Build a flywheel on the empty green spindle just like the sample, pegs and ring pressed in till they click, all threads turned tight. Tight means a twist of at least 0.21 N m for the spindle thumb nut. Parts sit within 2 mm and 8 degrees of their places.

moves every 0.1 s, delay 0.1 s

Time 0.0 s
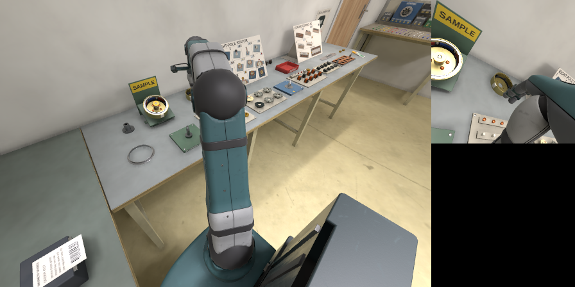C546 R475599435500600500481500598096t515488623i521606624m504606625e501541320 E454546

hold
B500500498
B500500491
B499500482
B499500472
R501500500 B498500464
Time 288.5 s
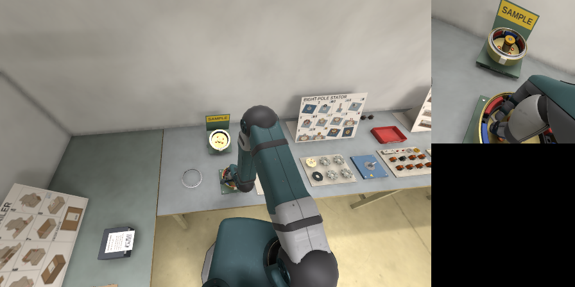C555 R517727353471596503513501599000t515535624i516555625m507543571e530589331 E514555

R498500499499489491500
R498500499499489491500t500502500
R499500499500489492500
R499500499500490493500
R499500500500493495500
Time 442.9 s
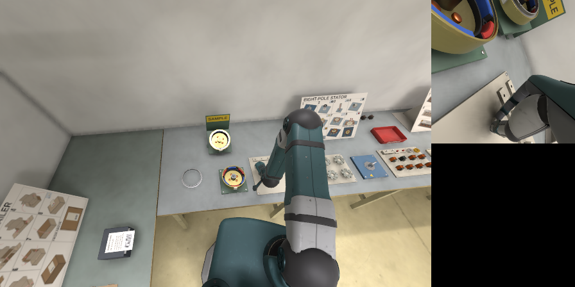C555 R568733362539591514466500594000t515537625i516556626m507544573e562596334 E514555

R498503498505488488500
R498503498506488488500
R498503498507489488500
R499503498506491490500
R499502498504494493500
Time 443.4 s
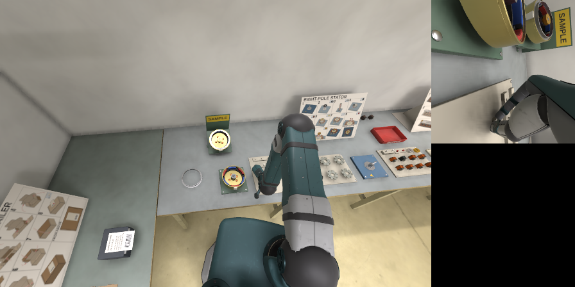C555 R568734362552578533447500585000t515537625i516556626m507544573e560603336 E514555

R499502499502497496500
R500501500501498498500
R500501500
hold
hold
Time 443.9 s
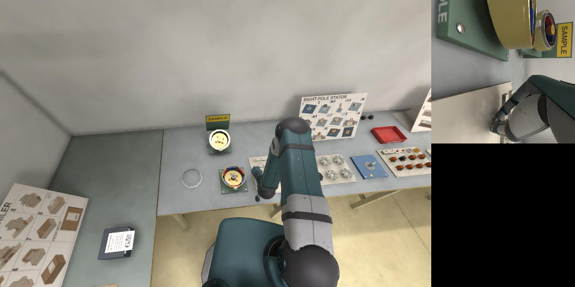C555 R568734362555574538443500582000t515537625i516556626m507544573e560605336 E514555

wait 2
Rt500498500i500502500
Rt500495500i499505500
hold
R500500500t500497500
Ri499504500
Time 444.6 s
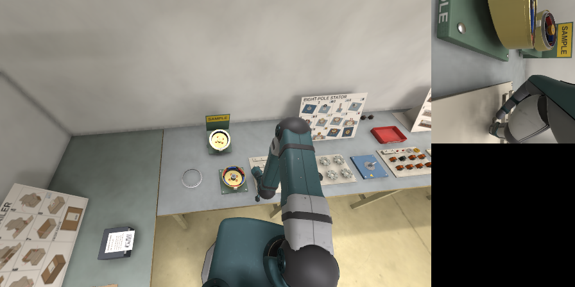C555 R568734362555574538443500582004t515532625i516559625m507544573e560605336 E514555

hold
Ri500502500
hold
Ri500499500
hold
R500497500
R500492500500501501500
R500488501499504505500
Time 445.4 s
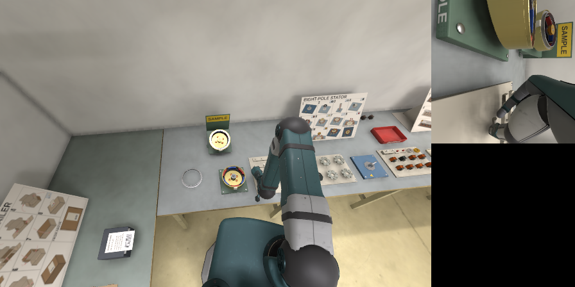C555 R568733362555574538443500582005t515532625i515561625m507544573e560603335 E514555

R501488503497507509500m500500501
R502489504496510512500
R502489504495511513500t500501500
R502489504495512513500
R502489504495513513500
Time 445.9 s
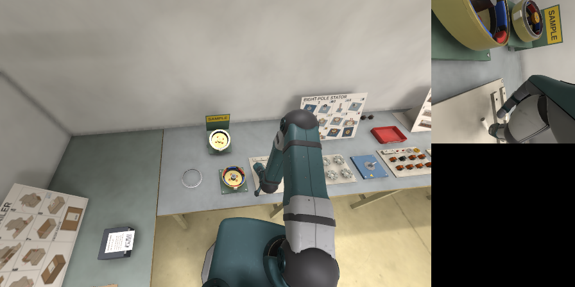C555 R568727363545586525457496590005t515533625i515561625m507544574e561592333 E514555

R502489504495513513500
R502489504495513513500
R502490504496514513500
R502490505496514512500
R502491504496512511500
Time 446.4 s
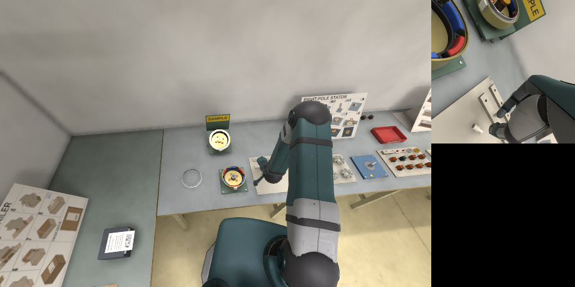C555 R568722364528596508482497598004t515533625i515561625m507544574e562583330 E514555

R501492503496510508500
R501495502498507505500
R501498501499504503500
hold
hold
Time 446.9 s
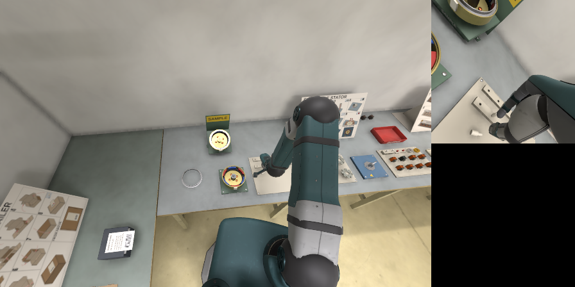C555 R568720365517599501496500600004t515533625i515561625m507544574e563579328 E514555

hold
Rt500498500i500502501
Rt500489502i499513503
Rt500473502i499529502
Rt500462499i499538498
Rt500465497i501532496
Ri501518496
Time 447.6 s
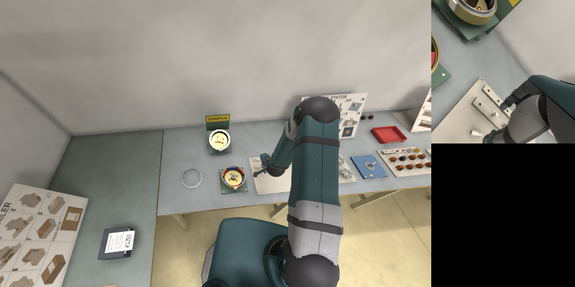C555 R568720365517598501495500600051t515503626i514594627m507544574e563579328 E514555

hold
hold
hold
R501500502500502501500t500515501i500489501
R503501504500503502500t500516501i500489502
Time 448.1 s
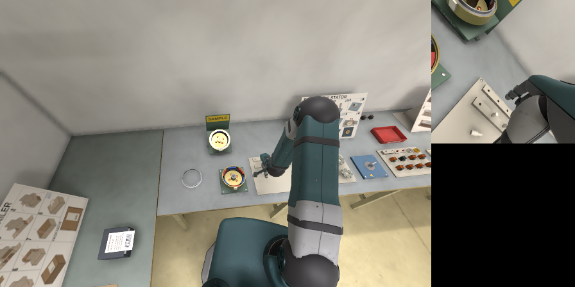C555 R568720365517599501496500600068t515491624i515603625m507544574e563579328 E514555

R504502505500504503500t500514499i500487501
R504502505500505503500t500509493i500488491
R504502505500504503500t501511486i500489489
R504502505500504503500t501510484i501489483
R504504505501505503500t501510488i501490489
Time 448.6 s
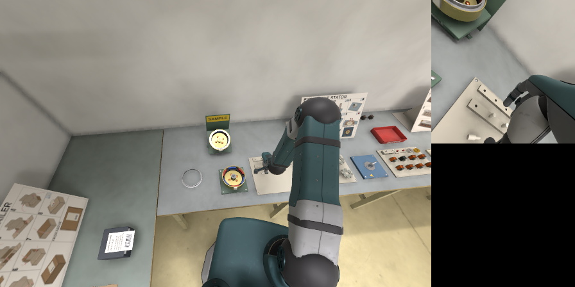C555 R570721368512599499504500600034t516514612i516581614m507544574e564581328 E514555

R505505506501506504500t501512494i501490494
R506505507500506504500i501490498
R506505507500506504500t501511500i501488500
R506505507501507504500i501495500
R506506507501507504500i501495500
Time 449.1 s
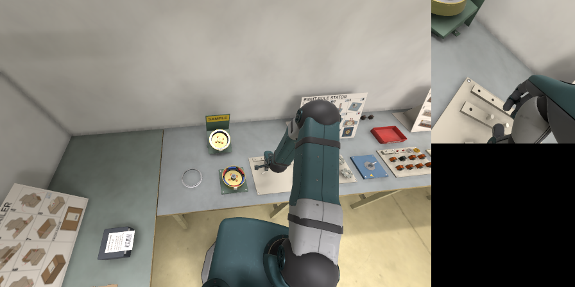C555 R573724372505600499516500599011t517528607i517565608m507544574e566584329 E514555

R505505506501505503500i500499500
R504505505500504502500t499495499i500496499
R502505503t500498499i500499500
R501506501500501501500t500499499i500498499
R501505500t501504499i501496499m500500498
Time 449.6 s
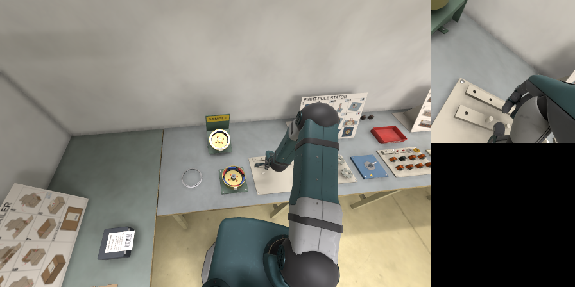C555 R574727374501600500522500598010t517528606i518563608m507544574e568587330 E514555

R501505501t500501500i500499500m499500500
R501505501500501501500t500503499i500497499m500500499
R500504500t500501501i499502501m500500502
R500502500
hold
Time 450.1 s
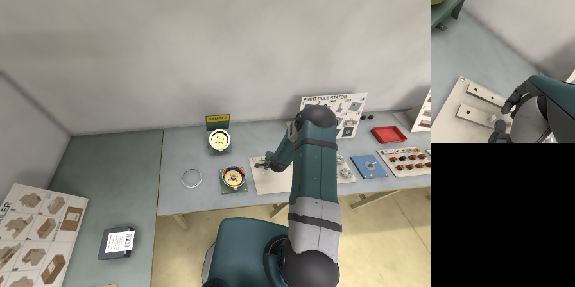C555 R574729374500600500523500597006t518531606i518562608m506544574e568589331 E514555

Ri500501500
hold
R500501500
hold
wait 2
R499503501504500499500
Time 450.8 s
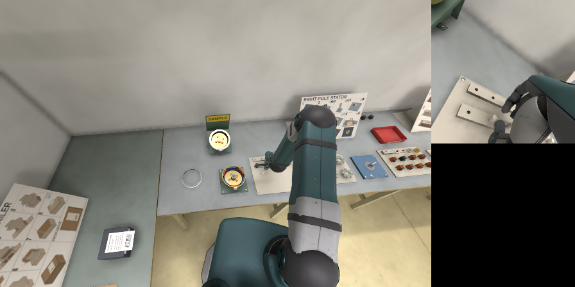C555 R574729374500600500523500597007t518531607i518563608m506544575e568589331 E514555

R498507502506499498500
R498509501505499499500
R498508501
R499506500501500500500
R500503500501500500500
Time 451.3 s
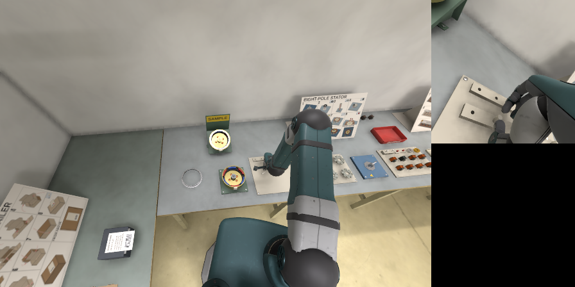C555 R573733375501600506522494597007t518531607i518563608m506544575e568595332 E514555

hold
hold
Rt500505500i500495500
hold
Ri501495500
hold
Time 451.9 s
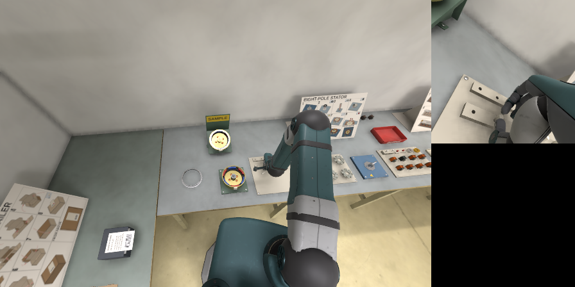C555 R573733375501600507522493597001t518535607i518559608m506544575e568595333 E514555

Rt500501500i500499500
Rt500497500
Rt500498499i500499499m500500499
Rm500500498
Ri500499500
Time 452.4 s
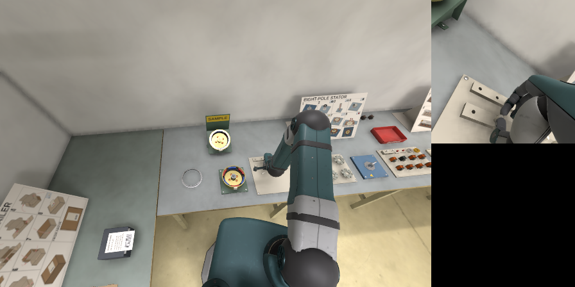C555 R573733375501600507522493597001t518534606i519557607m506544574e568595333 E514555

Rt500503500i500500501m500500501
Rt500501500m500500501
Rm500499500
Ri500500499m499500500
hold
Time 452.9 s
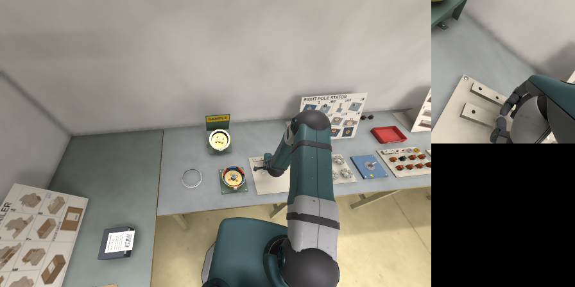C555 R573733375501600507522493597000t518535606i519557608m507543574e568595333 E514555

R500498500m500500499
R500496501
R500496501
hold
hold
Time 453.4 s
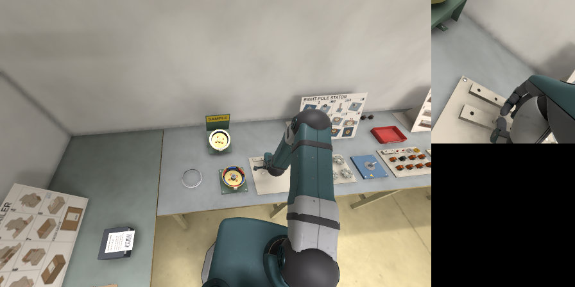C555 R573732375501600507522493597000t517535606i519557607m506543573e568594332 E514555

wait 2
Rt500499500i499502500m500500501
Rt500497501i499504501
Ri499505501m500500502
Rm500500501
Rt500499500
R500501500
R500504500
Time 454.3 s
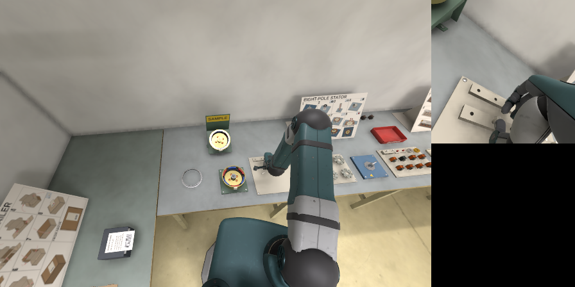C555 R573732375501600507522493597005t517533607i518562608m506543574e567594332 E514555

R500504500t500505500i501495500
hold
Ri501495500
Ri500494500
Rt500497500i500499500
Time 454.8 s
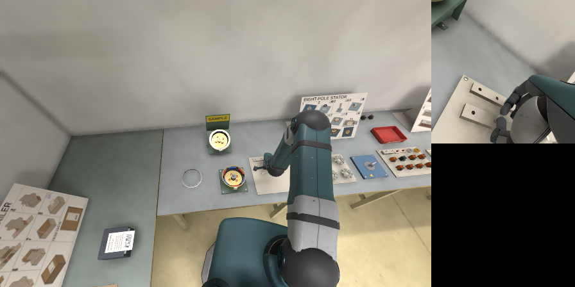C555 R573733375501600507522493597000t517537607i519557608m506543574e568595333 E514555

Rt500497499i500499499m500500499
Rm500500498
Rt500501499i500498499
Rm500500498
Rt500504500i500496500m500500502
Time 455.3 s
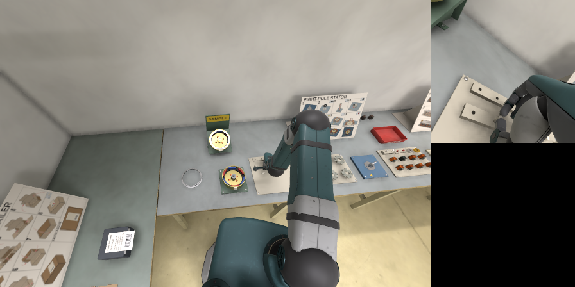C555 R573733375501600507522493597000t517535606i519555608m507543573e568595333 E514555

Rt500501500i500499500m500500502
Rm500500501
Rm500500498
R501500500
R501497500
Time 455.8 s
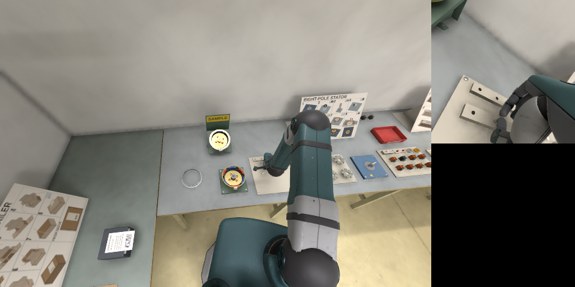C555 R573733375501600507522493597000t517535606i519554608m507543573e568595332 E514555

R500496500
hold
Ri500499500
hold
hold
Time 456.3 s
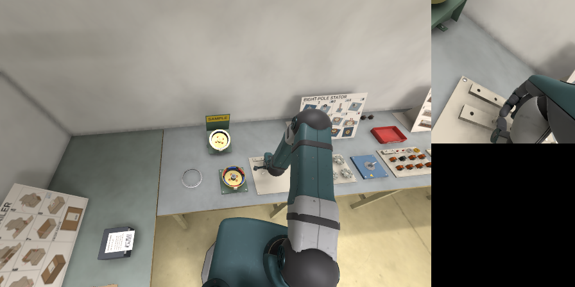C555 R573732375501600507522493597000t517535606i519554608m507543572e568594332 E514555

R500501500t501503499i501497499m500500499
R500502500i501498499m500500497
R500503500
R500503500i500497498m500500497
Rt500504498
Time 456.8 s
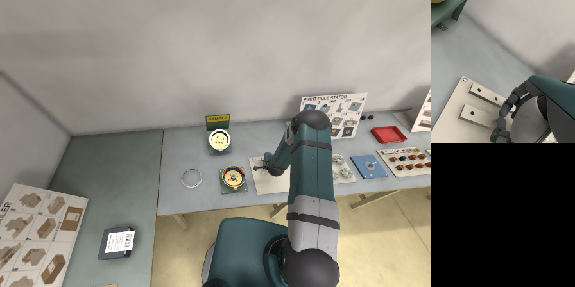C555 R573732376501600507522493597000t518536606i520554608m507543569e568595333 E514555

Ri500496498m500500498
Rt501505498m500500497
Rt501506498i501495498
Rm500500497
Rt501507497i501494497m500501498
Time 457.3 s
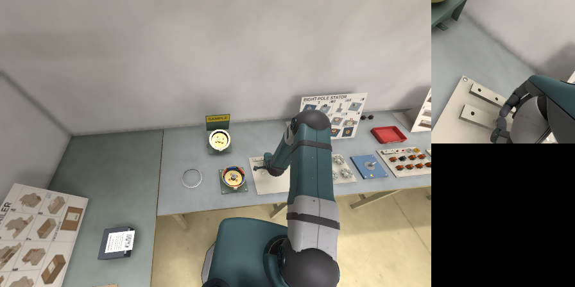C555 R573733376501600507522493597000t517536606i519554608m507543565e568595333 E514555

hold
Rm500501499
hold
hold
R500500499
R500498499
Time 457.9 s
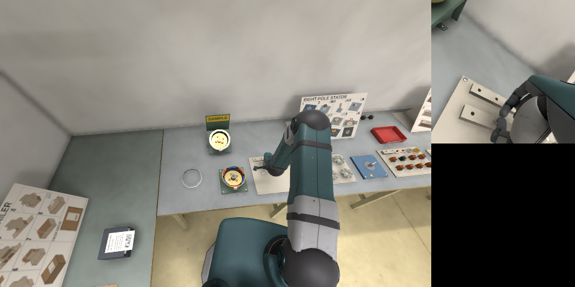C555 R573732375501600507522493597000t517536606i519554608m507545563e567594333 E514555

R501498500t501505497i501495497
Rt501504498i501497498
R500499500t500503499m500500501
Rm500500502
Ri500497499m500500503
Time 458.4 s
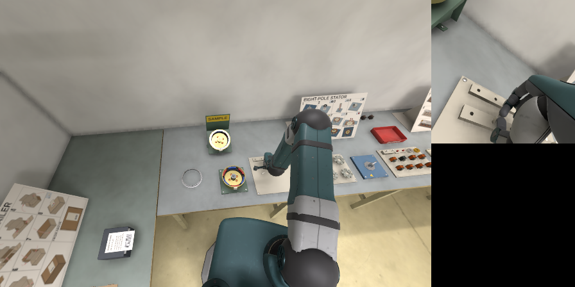C555 R573732375501600507522493597000t517536607i519554608m507545564e567594332 E514555

R500497500
R500495500
R500494500
R500494500
R500496500
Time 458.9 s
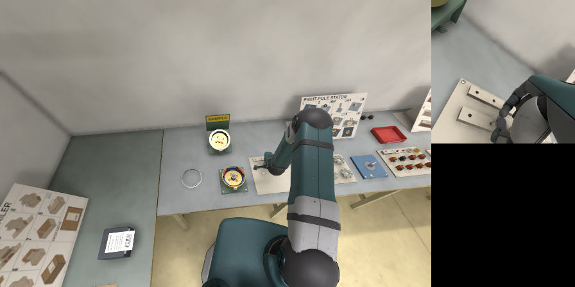C555 R573730375501600507522493597000t517536607i519554608m507545566e567592332 E514555

hold
hold
R500499500m500499501
R500498500
hold
hold
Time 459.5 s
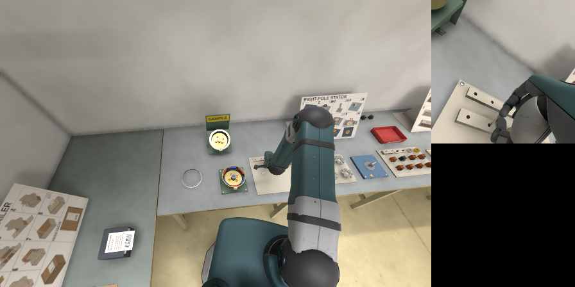C555 R573729375501600507522493597000t517536607i519554608m507544567e567591332 E514555

hold
R495486496500499500500i500498498m500500501
R487473492500499501500i500498499
R474472483500497502500t500502499
R462480475499496503500m499500501
R455486472499495504500
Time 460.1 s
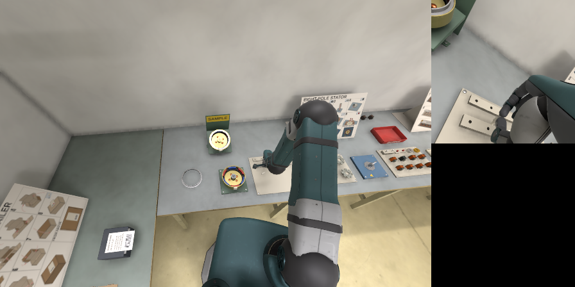C555 R566719370499600507519493598000t517536607i519554608m507543568e561580329 E514555

R453488471499494504500m500500501
R453490471499494504500m500500501
R456493473498494504500
R468504481499495503500
R482513490499497502500
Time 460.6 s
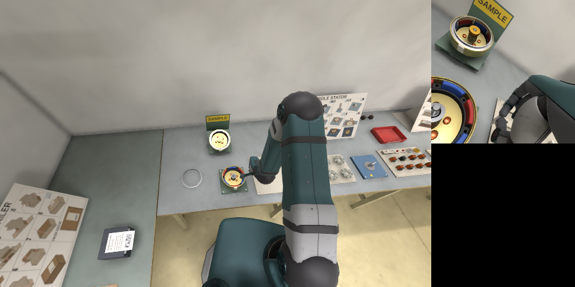C555 R543714356492600504509496599000t517536607i519554608m506543569e548576328 E514555

R492512496
R497505499
hold
hold
Rm500500501
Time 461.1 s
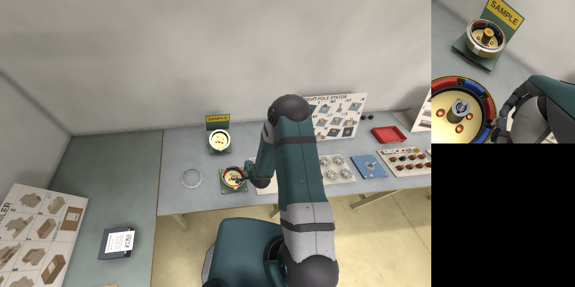C555 R540718354491600504508497600000t517536607i519554608m506543569e546579329 E514555

hold
R500501500
R500504500501499499500
R499507500502498499500
R499507500502498499500
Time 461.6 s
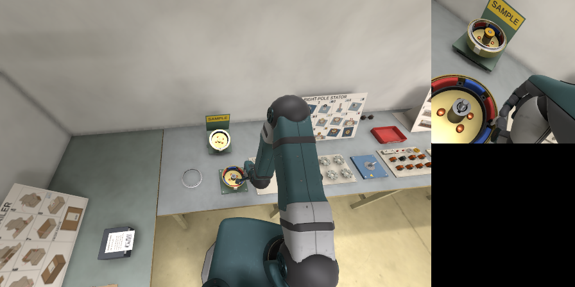C555 R540720354492600505506496600000t517536607i519554608m506543570e546581330 E514555

R500507500
R500505500
R500504500
hold
hold
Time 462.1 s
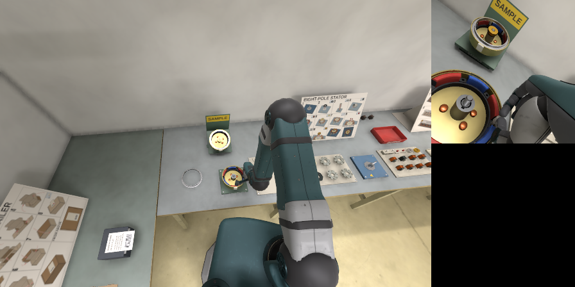C555 R540722354492600506505495600000t517536607i519554608m506543570e546584331 E514555

hold
R501500500
R501501500
R501502500
hold
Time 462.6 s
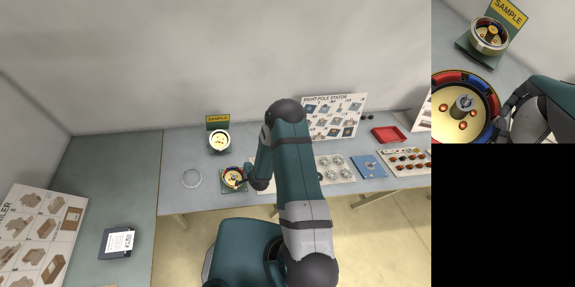C555 R540722354492600506506495600000t517536607i519554608m506543570e546584331 E514555

hold
hold
R500502499t501502498i501497498
R500503499t501504498i501496498m500501498
Rt501503498i501497498
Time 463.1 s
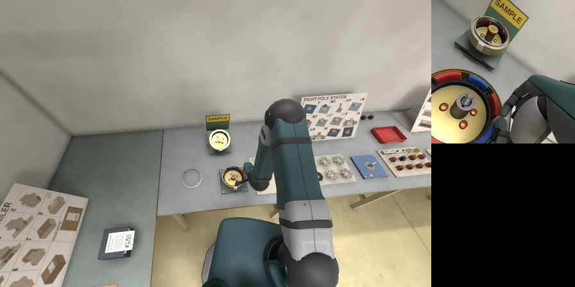C555 R540723354492600506506495600000t517536606i519554608m506543569e546585332 E514555

Rt500504498m500500497
Rt500505498i500496498m500500497
Rm500500497
Rt501506497i501495497
Ri501494497m500501498
R501502500m500501498
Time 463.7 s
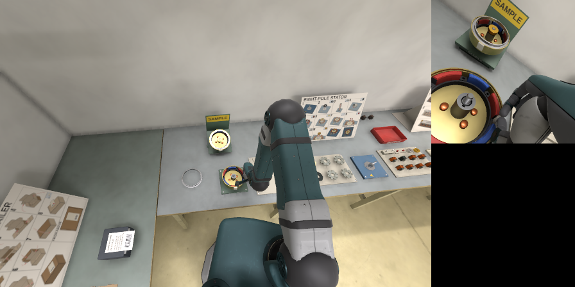C555 R540723354492600506506495600000t517536606i519554608m506544565e546585332 E514555

R501503500
hold
hold
R500502500
hold
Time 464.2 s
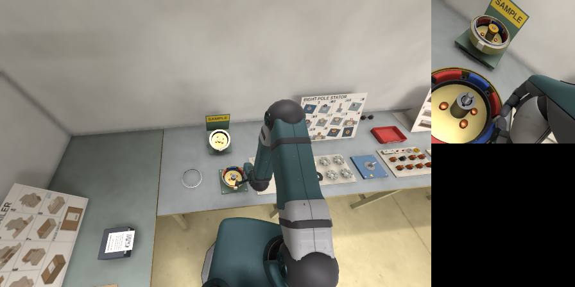C555 R540723354492600506506495600000t517536606i519554608m506545563e546585332 E514555

hold
R500501500
R500500499
hold
hold
hold
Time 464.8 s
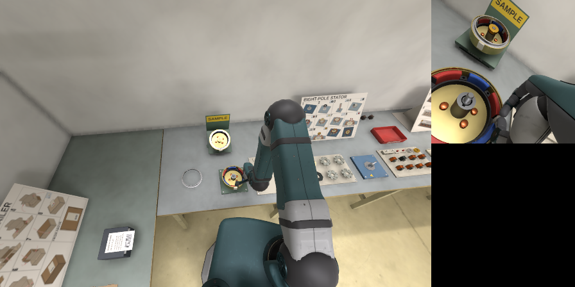C555 R540723354492600506506495600000t517536606i519554608m506545563e546585332 E514555

R501500500
hold
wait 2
Rt500503499i500497499
R500499500t500500501i500499500
Rt500498500i500502500
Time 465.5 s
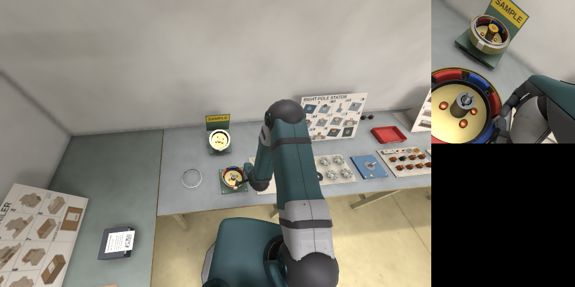C555 R540723354493600506506495600000t517536606i519553608m506545563e546585332 E514555

Rt500495500i499505499
Rt500494500i499508500m500500502
Rt500498500m500500504
Rm500500506
Ri500501500m500500506
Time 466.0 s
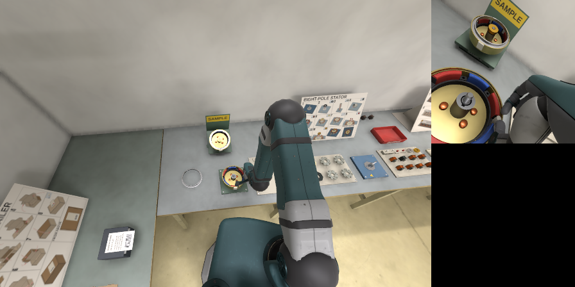C555 R540723354493600506506495600007t517531607i518561608m506545566e546585331 E514555

Rm500500506
Rm500500502
R500496500m500500502
R500489500500499499500m500500502
R499484500499497498500
